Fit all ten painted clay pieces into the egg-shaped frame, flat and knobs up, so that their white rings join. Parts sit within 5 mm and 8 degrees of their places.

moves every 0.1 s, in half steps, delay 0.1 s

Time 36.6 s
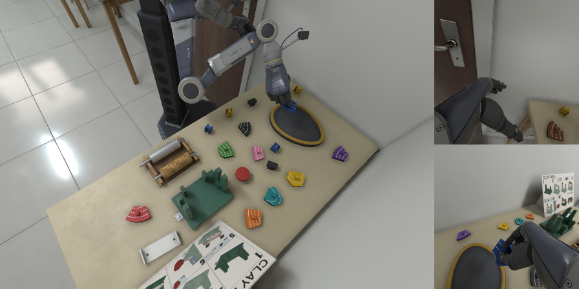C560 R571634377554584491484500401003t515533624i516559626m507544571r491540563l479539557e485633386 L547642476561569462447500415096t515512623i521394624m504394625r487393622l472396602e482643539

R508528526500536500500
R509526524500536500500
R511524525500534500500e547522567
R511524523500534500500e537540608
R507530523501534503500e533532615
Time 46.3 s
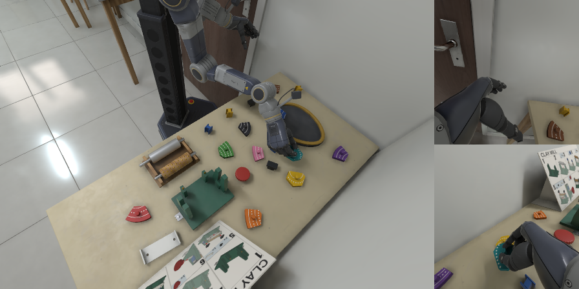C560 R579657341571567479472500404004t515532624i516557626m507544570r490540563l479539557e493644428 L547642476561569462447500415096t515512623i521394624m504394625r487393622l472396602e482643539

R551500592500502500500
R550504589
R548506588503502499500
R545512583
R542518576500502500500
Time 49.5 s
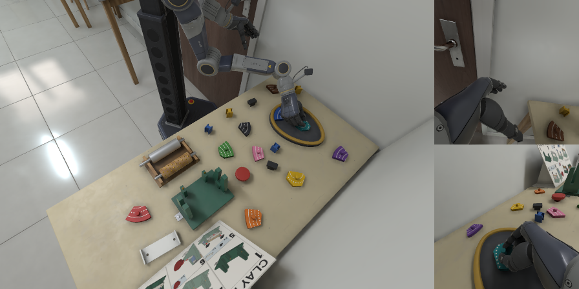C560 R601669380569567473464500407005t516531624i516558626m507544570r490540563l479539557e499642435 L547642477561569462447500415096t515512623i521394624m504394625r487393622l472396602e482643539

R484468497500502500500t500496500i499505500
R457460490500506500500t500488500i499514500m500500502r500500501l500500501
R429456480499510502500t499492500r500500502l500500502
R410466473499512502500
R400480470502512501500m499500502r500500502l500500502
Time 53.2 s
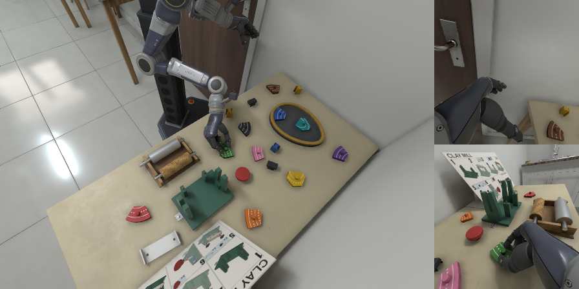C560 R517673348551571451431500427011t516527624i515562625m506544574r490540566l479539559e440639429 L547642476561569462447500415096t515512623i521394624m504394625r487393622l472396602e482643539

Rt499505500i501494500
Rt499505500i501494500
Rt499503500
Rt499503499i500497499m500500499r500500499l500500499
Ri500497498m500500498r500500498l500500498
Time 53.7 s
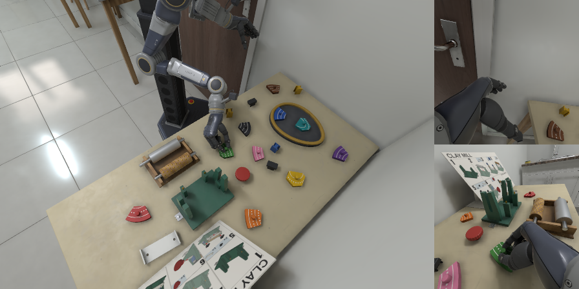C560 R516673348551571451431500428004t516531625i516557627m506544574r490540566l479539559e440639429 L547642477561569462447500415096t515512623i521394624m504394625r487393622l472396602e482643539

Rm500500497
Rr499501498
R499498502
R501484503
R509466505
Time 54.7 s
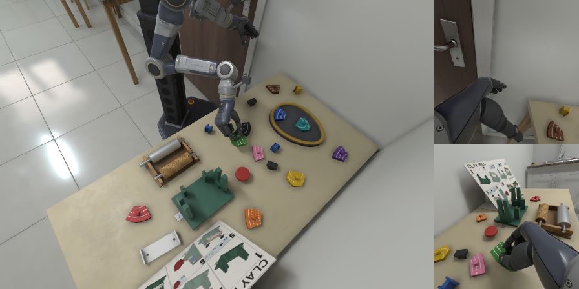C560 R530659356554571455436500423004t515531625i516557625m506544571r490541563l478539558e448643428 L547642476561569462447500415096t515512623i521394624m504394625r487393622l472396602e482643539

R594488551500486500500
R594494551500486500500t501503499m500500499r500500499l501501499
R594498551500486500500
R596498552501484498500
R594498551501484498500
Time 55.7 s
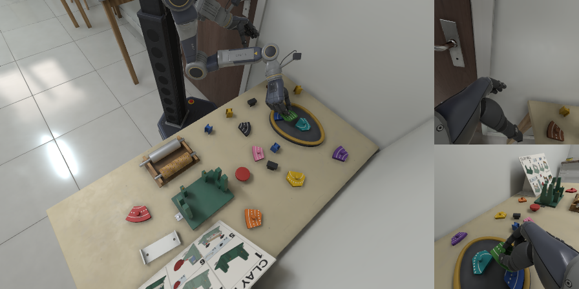C560 R584658386564571471459500409004t515531624i516557625m506544570r490541562l479540557e486646433 L547642477561569462447500415096t515512623i521394624m504394625r487393622l472396602e482643539

R581516547500486500500
R564522537500490500500
R545526524501494498500
R523524512501496498500
R506520506
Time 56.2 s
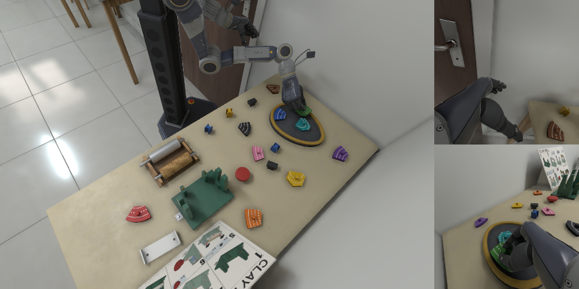C560 R602664396567571477467500406004t516531624i516557625m506544570r490541562l479540557e499641438 L547642477561569462447500415096t515512623i521394624m504394625r487393622l472396602e482643539

R499510502
hold
hold
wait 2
R496498499
hold
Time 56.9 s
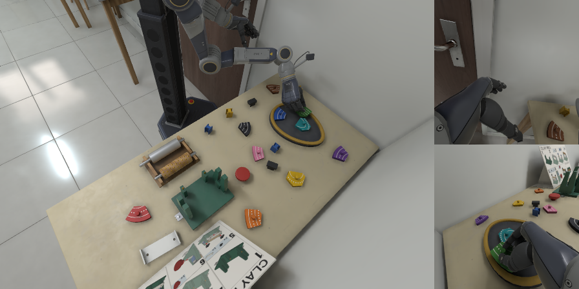C560 R602666397567571477468500405004t516531624i516557625m506544570r490541562l479540557e500641438 L547642477561569462447500415096t515512623i521394624m504394625r487393622l472396602e482643539

hold
hold
R499502502
R499506502
R499506502
R498506499
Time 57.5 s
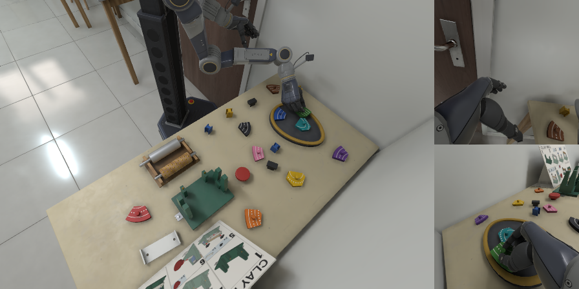C560 R602667397567571477468500405004t516531624i516557625m506544570r490541562l479540557e499641438 L547642477561569462447500415096t515512623i521394624m504394625r487393622l472396602e482643539

R498510499
R497512501
R497508501
R498504499
R498502499
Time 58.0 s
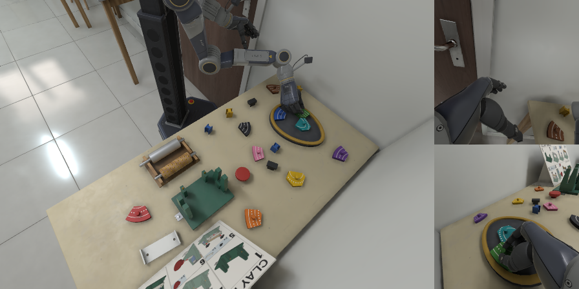C560 R602669397567571477468500405004t516531624i516557625m506544570r490541562l479540557e499642437 L547642477561569462447500415096t515512623i521394624m504394625r487393622l472396602e482643539

hold
hold
Rt500502500i500499500
R499496502t499500500i500499500
R499494502t500498500i500501500
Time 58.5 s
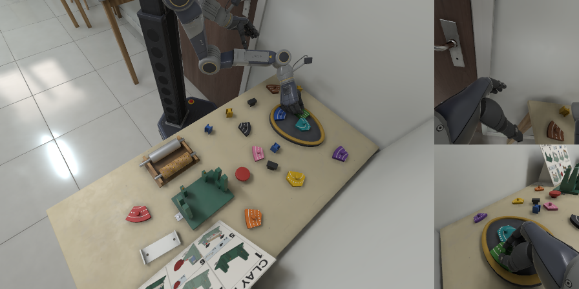C560 R602670396567571477468500405005t516531624i516558626m506544570r490541562l479540557e499642437 L547642477561569462447500415096t515512623i521394624m504394625r487393622l472396602e482643539

R497490501t500497500i500503500
R498480499t500496500i499504500
R496466499t500493500i499511500m500500501r500500501l500500501
R487440494500502500500t500492500i499513500m500500502r500500502
R479416488500504500500m500500502l500500502
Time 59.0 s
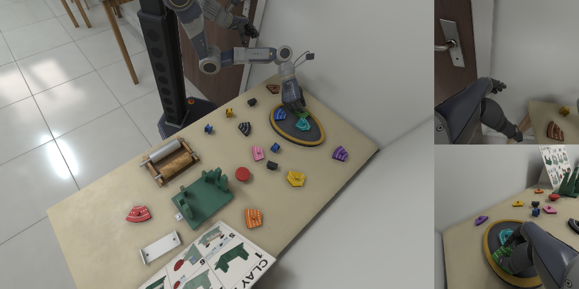C560 R602663396567571477467500405014t515525625i515564626m506544571r490541563l479540557e499641437 L547642477561569462447500415096t515512623i521394624m504394625r487393622l472396602e482643539

R463412479499506502500t500497500m500500502r500500502
R448418467499508502500m500500502
R432430458500512500500r500500502l500499501
R423444453500514500500r500499501
R420456449500514500500
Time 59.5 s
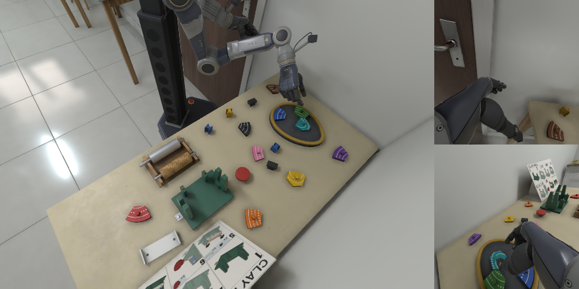C560 R588642387564571472460500408023t515521625i515573626m506544574r490541565l478539559e498642437 L547642477561569462447500415096t515512623i521394624m504394625r487393622l472396602e482643539

R416466448499514502500
R413474445499516502500
R411480444499516502500
R411486446502516501500
R411488446502516501500
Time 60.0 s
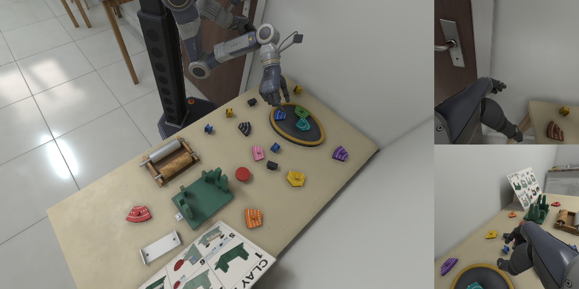C560 R564634371559572464448500415023t515521625i515573626m506544574r490540566l478539559e490645434 L547642477561569462447500415096t515512623i521394624m504394625r487393622l472396602e482643539

R411492444499516502500
R411494444499516502500
R411494446500516500500
R409496445500516500500
R409498444501516503500
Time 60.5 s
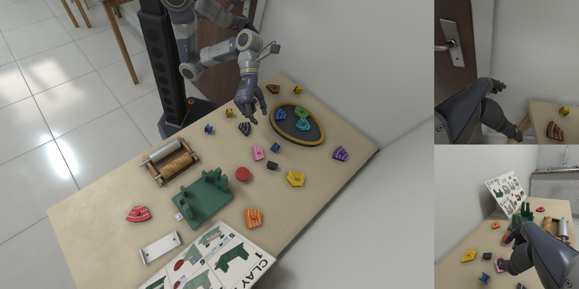C560 R540632355553573456435500424023t515521625i515573626m506544574r490540566l478539559e481646431 L547642476561569462447500415096t515512623i521394624m504394625r487393622l472396602e482643539

R409498444501516503500
R411498446500516500500
R411500446500516500500
R411500446499516502500
R411498446499516502500
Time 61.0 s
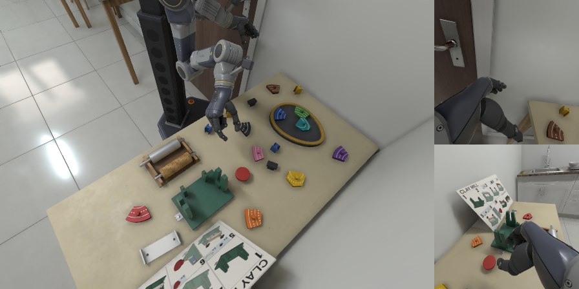C560 R515632338545574450425500434023t515521625i515573626m506544574r490540566l478539559e478647431 L547642476561569462447500415096t515512623i521394624m504394625r487393622l472396602e482643539

R411500446500516500500
R411502446500516500500
R411504446501516503500
R411504444501516503500
R411506444500516500500e550486458
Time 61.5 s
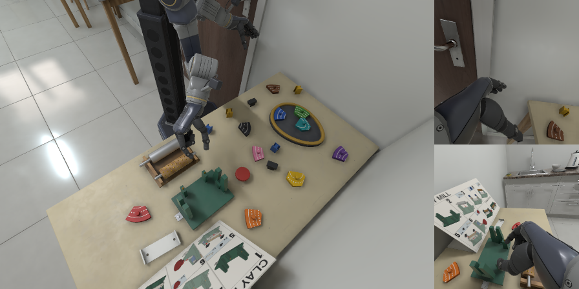C560 R490633322536575445416500446023t515521625i515573626m506544574r490540566l478539559e486646426 L547642476561569462447500415096t515512623i521394624m504394625r487393622l472396602e482643539

R411510446500516500500
R413514447499514502500
R413518445499516502500
R415524445500516500500
R416532448500516500500
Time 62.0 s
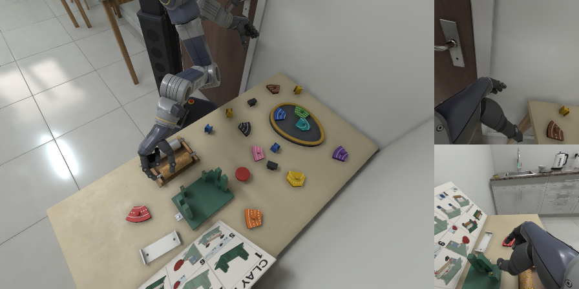C560 R465638305528576441409500458023t515521625i515573626m506544574r490540566l478539559e497641412 L547642476561569462447500415096t515512623i521394624m504394625r487393622l472396602e482643539

R419542451499514502500
R426554456501512503500
R439568462500512500500
R453578469500510500500
R470576481499506502500
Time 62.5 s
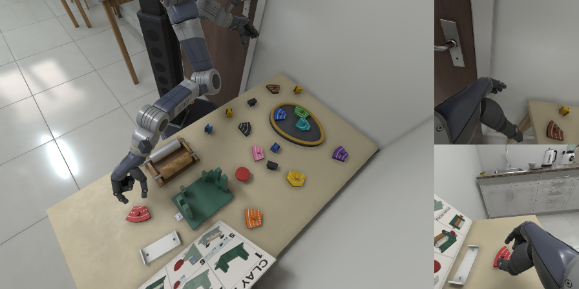C560 R445653292520576439405501469023t515521625i515573626m506544574r490540566l478539559e497637399 L547642476561569462447500415096t515512623i521394624m504394625r487393622l472396602e482643539

R486568491499504502500
R496548499
R499528502
R499512502
hold
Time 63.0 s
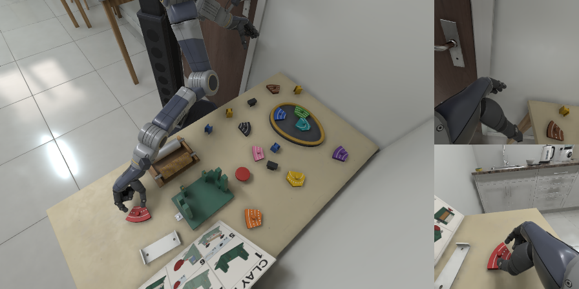C560 R442667289518577438404500472023t515521625i515573626m506544574r490540566l478539559e494637398 L547642476561569462447500415096t515512623i521394624m504394625r487393622l472396602e482643539

hold
hold
hold
R501498503
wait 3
R502510494t500506500i500494500
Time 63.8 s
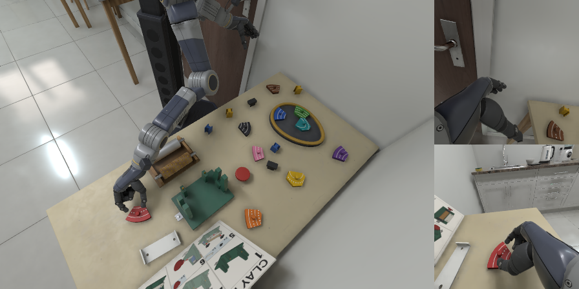C560 R442667289518577438404500472023t515521625i515573626m506544574r490540566l478539559e494637399 L547642476561569462447500415096t515512623i521394624m504394625r487393622l472396602e482643539

R505520487
R503520486i500494500
R501516490t500505500i501493500
R501510498t500504500i501494500
R499504502t500505500i501493500
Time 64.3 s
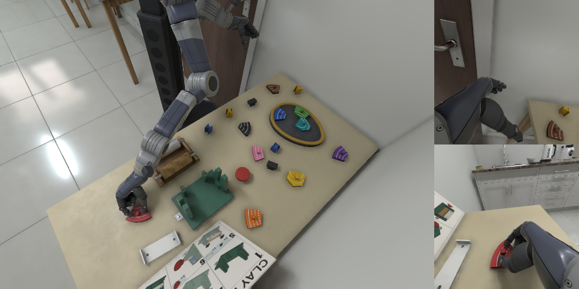C560 R443672286518577439404500472012t515528625i516565626m506544574r490540566l478539559e494636396 L547642476561569462447500415096t515512623i521394624m504394625r487393622l472396602e482643539

Rt499505500i500494500
Rt499505500i500494500
Rt499505500i500493500
Rt499502499i500497499
Rt500504498i501496498m500500499r500500499l501500499
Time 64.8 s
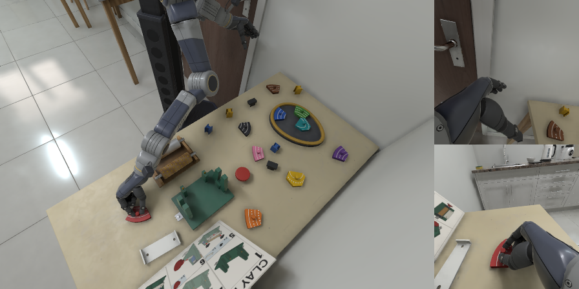C560 R443672286518577438404500472004t516532625i516558627m506544574r490540566l478539559e494636396 L547642476561569462447500415096t515512623i521394624m504394625r487393622l472396602e482643539

Rm500500498r500501498l501500498
Rt499504499m500500497
Rr500501498
R499496502
R501482504
R502464507500498500500
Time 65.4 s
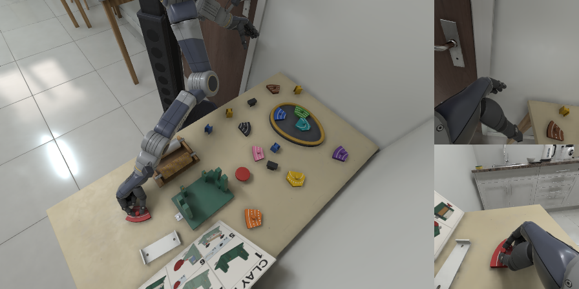C560 R443672286518577439404500472004t516532625i516558626m506544571r490541563l479539557e494636396 L547642476561569462447500415096t515512623i521394624m504394625r487393622l472396602e482643539

R505440523500490500500
R511422542500482500500
R522424560498472499500
R528436573498464499500
R532452579500462500500
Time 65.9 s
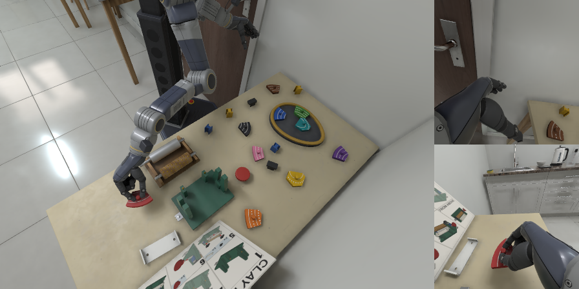C560 R447655297528576442410500457004t515532625i516557626m506544571r490541563l479539557e492640403 L547642476561569462447500415096t515512623i521394624m504394625r487393622l472396602e482643539

R535464577500460500500
R537472576501460498500t501504499m500500499r500500499l500501499
R537478576501460498500
R539484572500460500500
R539486571500460500500
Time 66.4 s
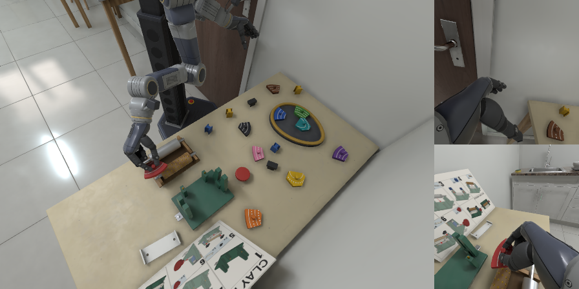C560 R457647319547577456431500427004t515532624i516558626m506544570r490541562l479540556e482646421 L547642476561569462447500415096t515512623i521394624m504394625r487393622l472396602e482643539

R540488569501460498500
R542492567501462498500
R543494566500462500500
R546494562501460498500
R547496560501460498500
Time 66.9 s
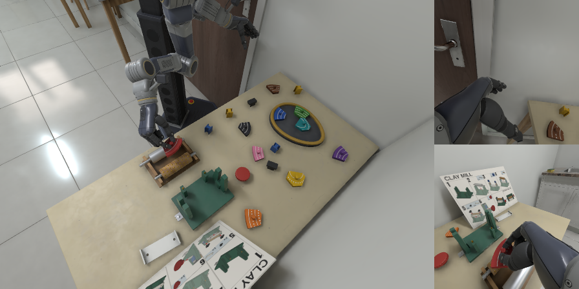C560 R470645338559577476462500407004t515532624i516558626m506544570r490541562l479540556e473647436 L547642476561569462447500415096t515512623i521394624m504394625r487393622l472396602e482643539

R548496559501462498500
R550496557501462498500
R553498554500462500500
R554500552500462500500
R555500550501462498500
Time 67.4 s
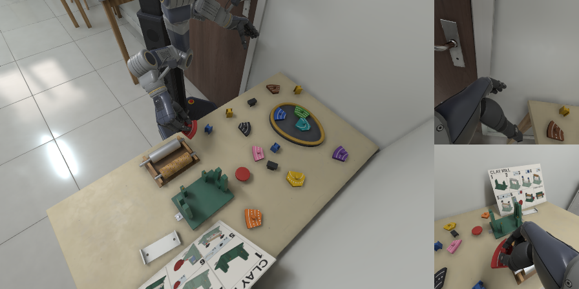C560 R484644354564577499498500400004t515532624i516558626m506544570r490541562l479540556e467645445 L547642476561569462447500415096t515512623i521394624m504394625r487393622l472396602e482643539

R558498547501462498500
R558498545500462500500
R561500544500462500500
R561500544500462500500
R562500542500462500500
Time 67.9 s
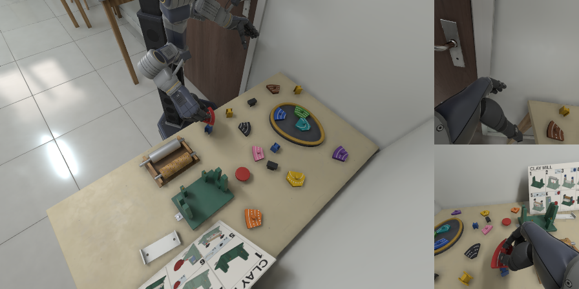C560 R500644368560577522534500406004t515532624i516558626m506544570r490541562l479540556e463643448 L547642476561569462447500415096t515512623i521394624m504394625r487393622l472396602e482643539

R565498539501462498500
R568498536501462498500
R569500534500462500500
R569502534500462500500
R571500533500462500500
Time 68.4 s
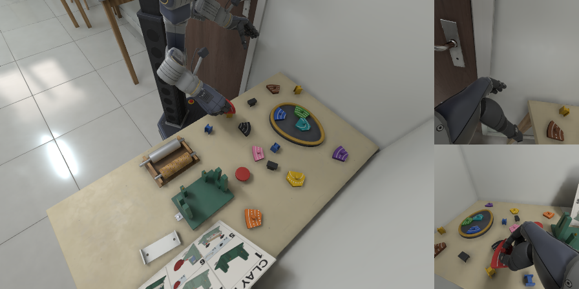C560 R518644380548577542566500425004t515532624i516558626m506544570r490541562l479540556e463645443 L547642476561569462447500415096t515512623i521394624m504394625r487393622l472396602e482643539

R572500531500464500500
R574500530500464500500
R575502528500464500500
R576502526498462499500
R578504525498462499500
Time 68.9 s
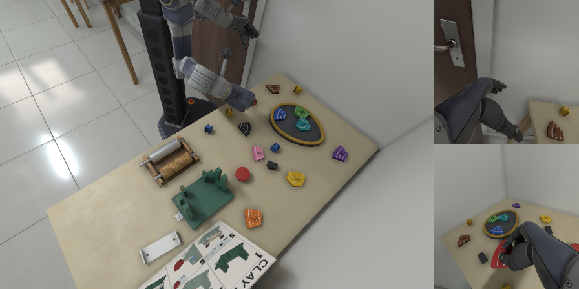C560 R538645389530577557588500453004t515532624i516558626m506544570r490541562l479540556e473647432 L547642476561569462447500415096t515512623i521394624m504394625r487393622l472396602e482643539

R581506523501464498500
R581506522501464498500
R581508522500464500500
R582512520498464499500
R585514518498464499500
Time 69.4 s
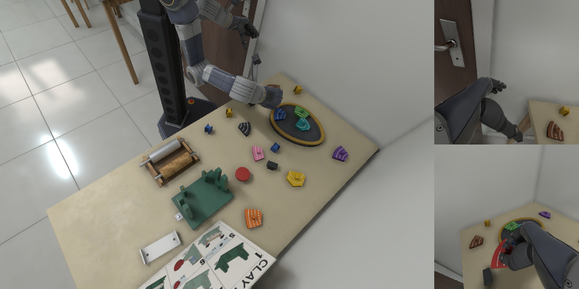C560 R561647396507576564599500488004t515532624i516558626m506544570r490541562l479540556e490645421 L547642476561569462447500415096t515512623i521394624m504394625r487393622l472396602e482643539

R586518515498464499500
R587524513501464498500
R585534512501466498500
R577544510498470499500
R557548507498478499500
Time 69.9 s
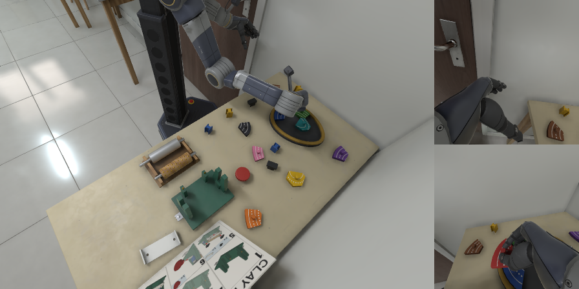C560 R584655400484576563597500524004t515532624i516558626m506544570r490541562l479540556e510635410 L547642476561569462447500415096t515512623i521394624m504394625r487393622l472396602e482643539

R534548505499488497500
R514536503499496497500
R503522499
R498510499498500499500
hold
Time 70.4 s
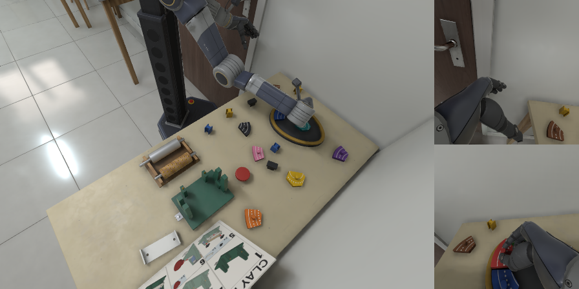C560 R591665401479576561594500533004t515532624i516558626m506544570r490541562l479540556e517628405 L547642476561569462447500415096t515512623i521394624m504394625r487393622l472396602e482643539

hold
R499500502500506500500
R499500502500508500500
R497500501500506500500
R497502501
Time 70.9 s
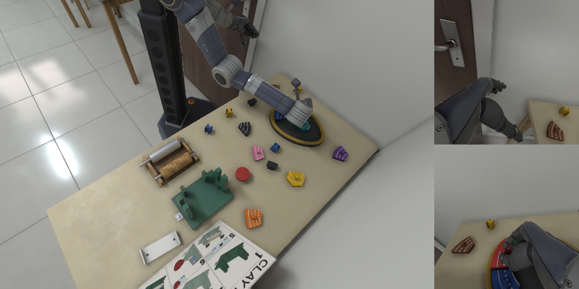C560 R591666401481577561595500530004t515532624i516558626m506544570r490541562l479540556e516629406 L547642476561569462447500415096t515512623i521394624m504394625r487393622l472396602e482643539

R499506502
R499510502
R499512502
R497512501
R497508501
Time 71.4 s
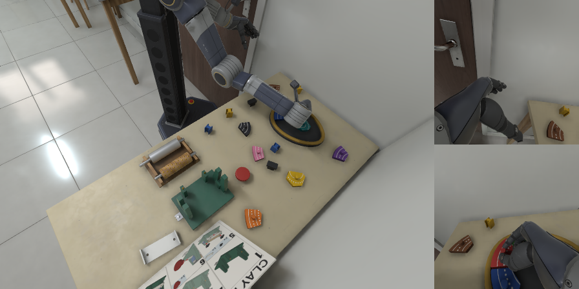C560 R591669401481577561596500529004t515532624i516558626m506544570r490541562l479540556e516629406 L547642476561569462447500415096t515512623i521394624m504394625r487393622l472396602e482643539

R499504502500498500500
R499502502
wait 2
Rt500503499i500497499
R499496502t500501500i500499500
R499494502t500499500i500501500
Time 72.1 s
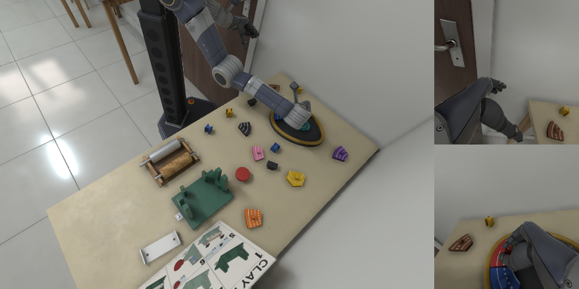C560 R591670401480577561595501530004t516532624i516558626m506544570r490541562l479540556e516629406 L547642476561569462447500415096t515512623i521394624m504394625r487393622l472396602e482643539

R497490501t500498500i500502500
R496480501t500496500i500503500
R488470498501504498500t500495500i499505500
R467460486501516498500t500489500i499513500m500500502r500500502l500500501
R442458472502526501500t499493500l500500502
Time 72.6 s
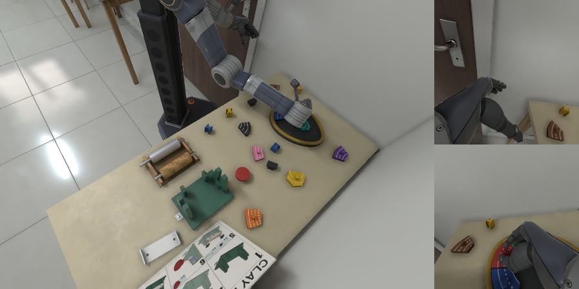C560 R590666400482577562596500529009t516528625i516561626m506544570r490541562l479540556e515630406 L547642476561569462447500415096t515512623i521394624m504394625r487393622l472396602e482643539

R428468465504532501500m500500503r500500502
R422484463506536502500r500500502
R422494463504536501500m500500502l500500501
R422498463504536499500r500499501
R421500465504536499500
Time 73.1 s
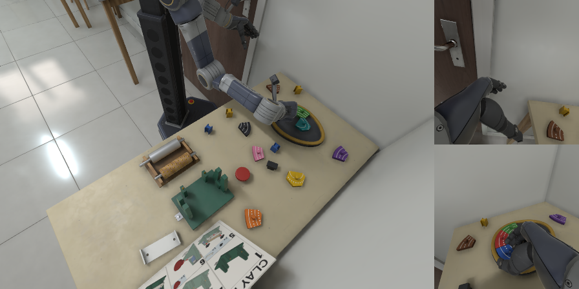C560 R572659390502575566600500497022t515521625i515572626m506544573r490541565l478540558e500640414 L547642476561569462447500415096t515512623i521394624m504394625r487393622l472396602e482643539

R421502465504534499500l501499501
R424502463504534499500
R424504463504536499500
R423508465503536499500
R424514468503534499500
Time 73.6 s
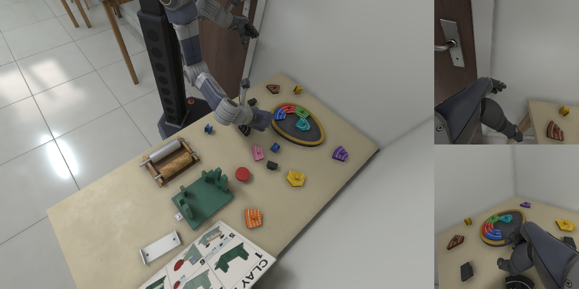C560 R551659379526572564593500463022t515521625i515573626m506544574r490540566l479539560e485646422 L547642476561569462447500415096t515512623i521394624m504394625r487393622l472396602e482643539

R436524472503528499500
R450532479503522499500
R472530488500514500500
R489522496
R496512501
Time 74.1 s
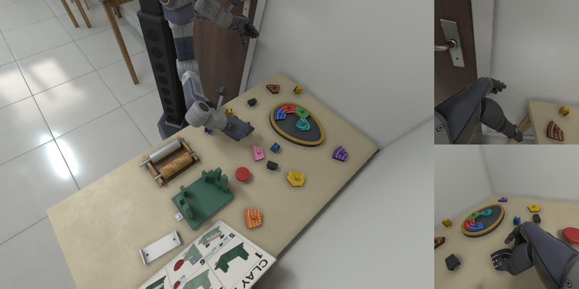C560 R537666371542571557581500441022t515521625i515573626m506544574r490540566l479539560e476647429 L547642476561569462447500415096t515512623i521394624m504394625r487393622l472396602e482643539

R499502502500500500500
hold
R499498502
R499500502t500505500i500494500
R506510508t500506500i500493500
R511520517i500493500
